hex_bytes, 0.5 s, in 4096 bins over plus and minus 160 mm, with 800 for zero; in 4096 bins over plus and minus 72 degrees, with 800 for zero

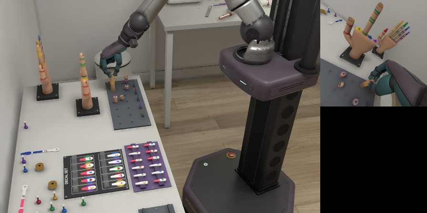R -180 780 1306, 0 100 0, -100 0 -9, 7, tips 15 36 125, 24 57 126, 6 58 125, -10 40 59, -21 39 54. Base. Camera 1629, 1 58 81, 100 -1 0

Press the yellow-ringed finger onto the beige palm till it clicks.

8017F97C0800800800FFF80080080080080080080080080080280A7EC7FB80E7F5800800800
